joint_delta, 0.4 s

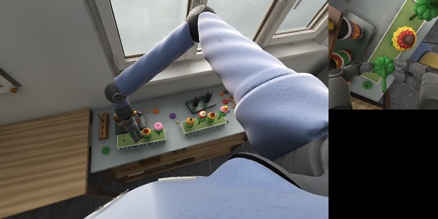R joints 88 10 -118 115 -65 -14 -13, 525 70 873, 0 1 -100, -91 -42 0, 47, tips 0 -35 159, 15 34 160, -15 34 160. Torso joints 849. Base. Head -15 55. Camera 127 -22 1653, 55 -15 -82, -26 -97 0

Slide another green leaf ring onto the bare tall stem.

R500500500500500500500503t500498502i500503504m500502503 B500500500 E501500
